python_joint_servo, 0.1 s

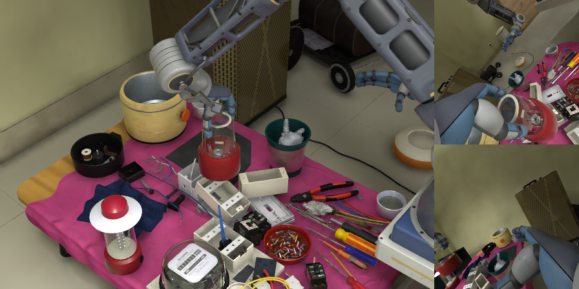R joints 39 68 -8 134 -79 -98 62, 536 -186 488, 32 94 -14, 95 -31 6, 81, tips 13 -28 92, 18 107 93, 3 107 94, -11 108 90. L joints -4 47 -32 95 62 74 -142, 688 186 547, 0 1 -100, -10 99 1, 56, tips 14 -7 105, 19 -75 106, 5 -75 105, -8 -37 47. Torso joints 165. Camera 26 912 1300, 52 -57 -63, -75 -66 -2
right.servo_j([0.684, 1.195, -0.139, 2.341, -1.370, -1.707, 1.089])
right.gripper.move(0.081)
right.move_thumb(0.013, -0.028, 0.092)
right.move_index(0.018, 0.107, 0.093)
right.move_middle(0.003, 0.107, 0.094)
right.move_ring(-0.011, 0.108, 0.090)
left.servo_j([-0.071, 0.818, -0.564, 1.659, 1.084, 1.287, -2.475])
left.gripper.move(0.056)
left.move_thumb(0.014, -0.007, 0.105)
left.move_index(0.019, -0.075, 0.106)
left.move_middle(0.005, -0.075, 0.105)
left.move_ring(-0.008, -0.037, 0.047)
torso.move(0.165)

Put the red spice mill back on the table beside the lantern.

right.move_thumb(0.012, -0.029, 0.092)
left.servo_j([-0.021, 0.828, -0.573, 1.641, 1.154, 1.255, -2.393])
left.gripper.move(0.040)
left.move_thumb(0.015, -0.043, 0.096)
left.move_index(0.019, -0.060, 0.105)
left.move_middle(0.005, -0.055, 0.100)
